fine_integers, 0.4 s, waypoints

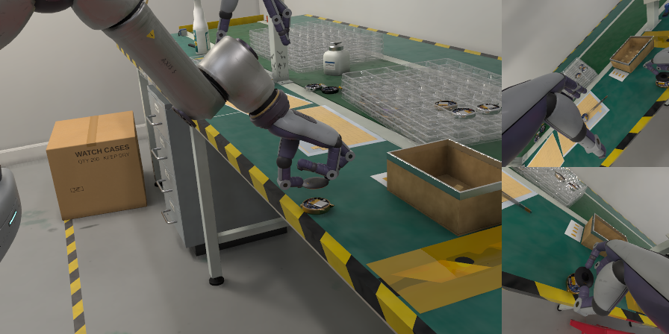R 645 37 790, 1 0 -100, 100 8 1, 13, tips 17 25 115, 26 78 114, 5 32 82, -11 28 72. L 576 296 994, 0 0 -100, -100 0 0, 106, tips 17 12 136, 28 -115 137, 5 -116 138, -18 -116 134. Camera 522 -834 1190, 2 93 -37, 99 -6 -9
64479,3714,78979,21242,23045,34,1310,1691,2523,11478,2556,7777,11404,550,3189,8231,-1102,2835,7222,57621,29604,99418,22212,-22213,-4,10560,1654,1208,13575,2840,-11490,13726,550,-11557,13784,-1765,-11606,13377

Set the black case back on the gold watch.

64497,3676,78180,21419,22972,143,31,1706,2849,11438,2555,7498,11301,550,3186,8214,-1089,2844,7223,57608,29610,99416,22213,-22208,-2,10560,1653,1207,13576,2840,-11490,13726,550,-11557,13784,-1765,-11606,13377
